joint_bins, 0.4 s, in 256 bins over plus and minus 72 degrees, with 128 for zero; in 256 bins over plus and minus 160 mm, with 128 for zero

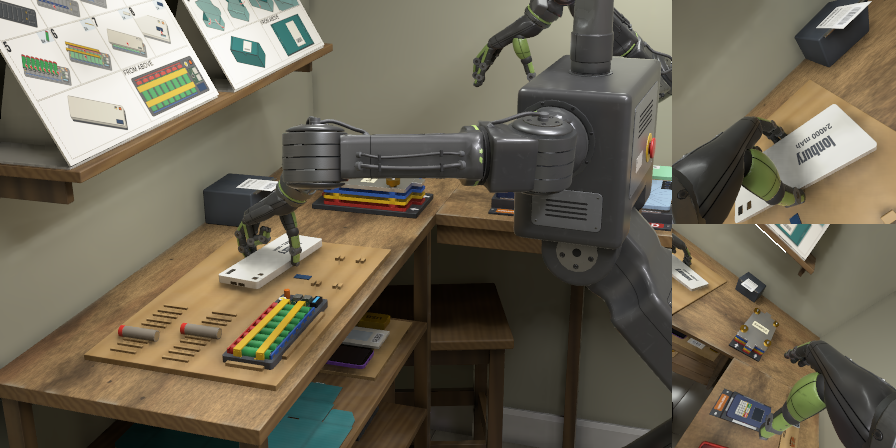R joints -40 76 92 136 98 -103 33, 268 -381 266, 0 0 -100, 100 0 0, 96, tips 15 -12 123, 21 106 124, 4 106 125, -13 107 122, -28 104 102. L joints 94 32 -109 100 52 -61 80, 553 105 32, 0 0 -100, -100 4 0, 78, tips 15 0 124, 24 -92 126, 7 -92 125, -10 -40 62, -21 -40 56. Torso joints 345. Base. Camera -307 1585 721, 41 -84 -35, -90 -43 -3

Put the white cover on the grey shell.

128 128 128 128 128 128 128 255 128 128 128 128 128 128 128 128 128 128 128 128 128 128 128 145 148 113 133 165 167 55 166 128 128 128 128 129 128 128 128 128 128 127 125 127 127 126 128 128 128 128
